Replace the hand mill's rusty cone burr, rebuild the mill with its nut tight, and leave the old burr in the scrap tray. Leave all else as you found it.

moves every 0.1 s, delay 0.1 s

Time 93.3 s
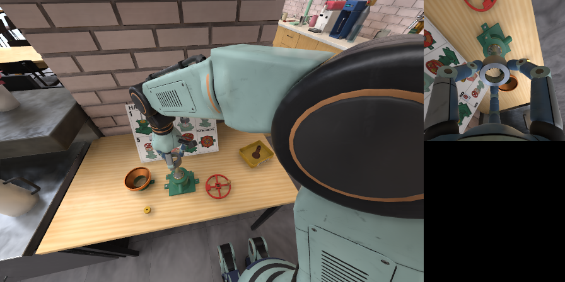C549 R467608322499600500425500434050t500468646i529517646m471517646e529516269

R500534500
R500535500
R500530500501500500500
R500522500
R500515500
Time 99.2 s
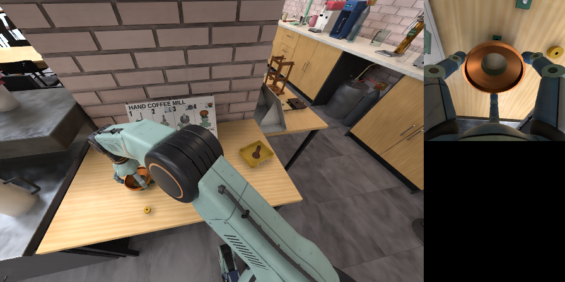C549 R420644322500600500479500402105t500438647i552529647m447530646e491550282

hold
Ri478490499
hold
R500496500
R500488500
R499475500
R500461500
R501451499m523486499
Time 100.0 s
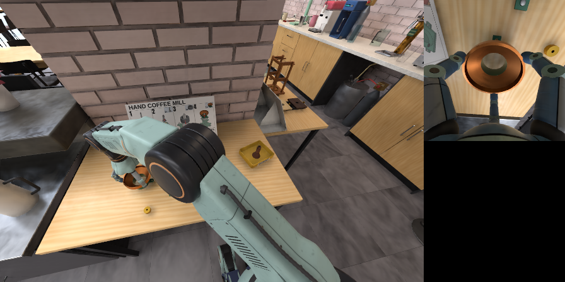C549 R420637322500600500479500402105t500438647i552528647m447529647e492547281

R500445499
R502446500
R507447500
R515449500
R525454500
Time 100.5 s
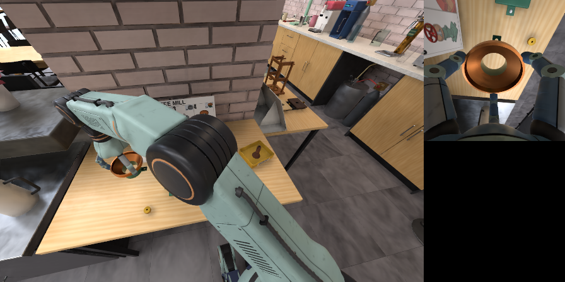C549 R422608322500600500479500402105t500438647i551528647m447529647e498538277

R536464500
R545475500
R550485500
R552493500
R552498500
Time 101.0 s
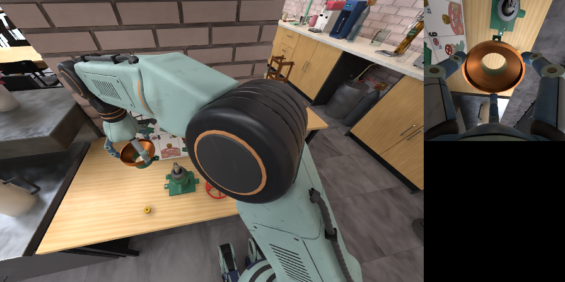C549 R441594322499600500479500402105t500438647i551528647m447529647e513525273

R551499500
R542501500
R530505500
R517505500500501499500
R506502500i480489499m523486498
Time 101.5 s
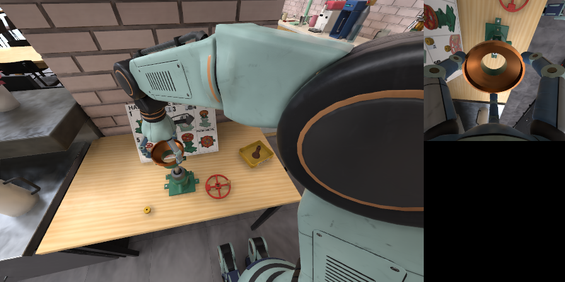C549 R465596322499600500479500402105t500438647i551528647m447529647e531515267

hold
hold
hold
R500509499
R499522498
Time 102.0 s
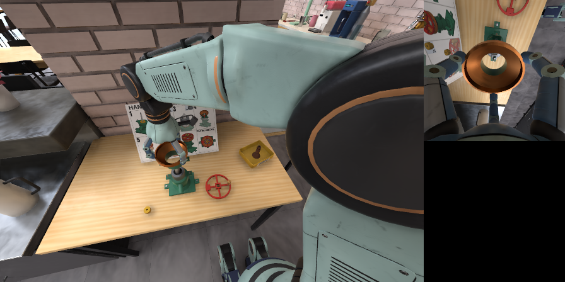C549 R467596322500600500479500402105t500437647i552528647m447528647e532515267

R499533498
R499537499
R500532500
R500524500500500500500
R500516500
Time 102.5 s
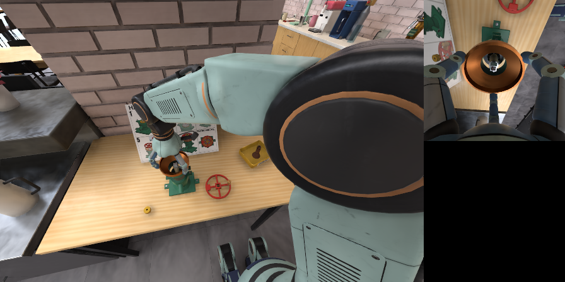C549 R466613322500600500479500402105t500437647i552528647m447528647e528517270

R500511500
R501509500
R500510500
hold
R500501500
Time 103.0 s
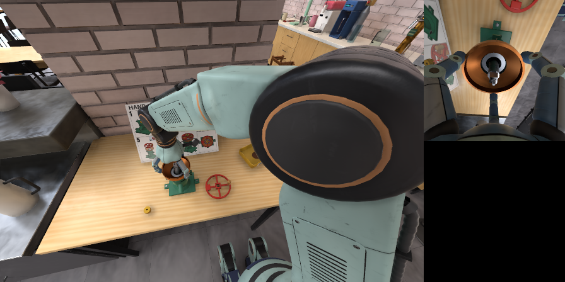C549 R466621322500600500479500402105t500437647i552528647m447528647e526518272

R500501500m521486499
hold
R500502500t500511501i484492500m516489500
R500501500t500504500i495497500m506496500
Rt500499500i501501500m499501500
R499500500t500497500i503502500m498502500
R500498500t500495500i504502500m496502500
R500490500t500487499i513509500m488508500
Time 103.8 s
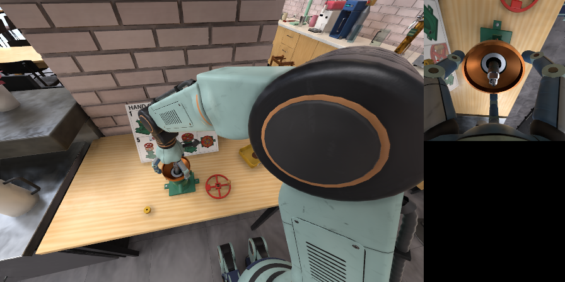C549 R466621322500600500479500402111t500434647i554529647m445530647e526518272

R501479500t500490499i511508500m490507500
R506469499t500495500i507506500
R514464498500499500500m499502500
R529475498500497500500t500501500
R542489497500497500500i499500500
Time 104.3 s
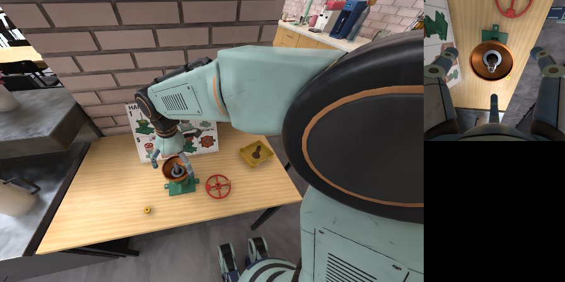C549 R471607321500600500480500402135t500424647i566538647m435537647e531515268

R549497497500496499500
R550500496500496499500
R548506496499496499500
R546512496499496499500
R540523498500497499500
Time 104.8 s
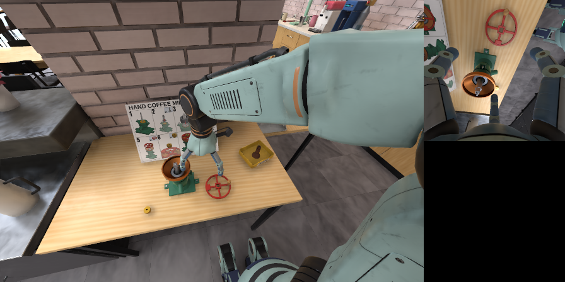C549 R497607319499600500487499401134t500425647i565537647m435538647e545509258

R533534498500498499500
R521542499
R510546500501499499500
R504548500
R501544500
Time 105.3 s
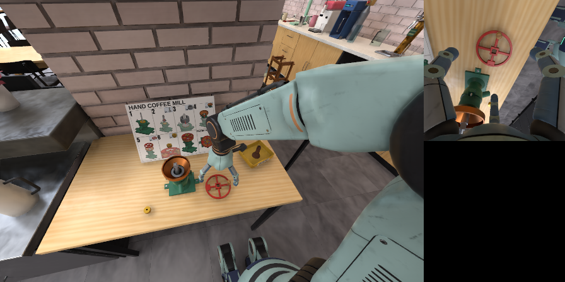C549 R509628318500600500490500400134t500425647i565537647m435538647e546510260

R500535500
R500523500
R500512500
R500504500
hold
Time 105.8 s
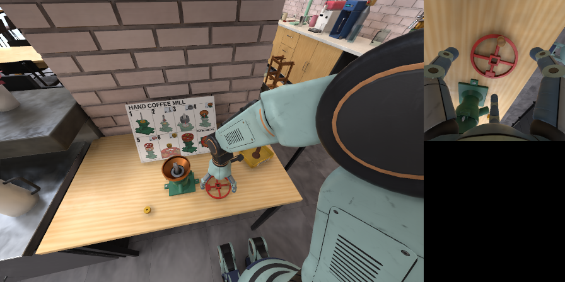C549 R510642318500600500490500400134t500425647i565537647m435538647e540514269

hold
R500507500
R500516500
R499523500
R499525500
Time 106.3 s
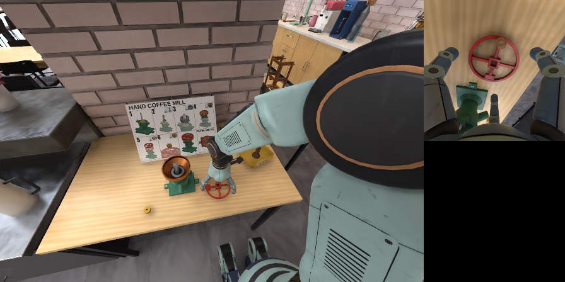C549 R509647318500600500490500400134t500425647i565537647m435538647e539515272

R500521500
R500515500
R500508500
hold
hold
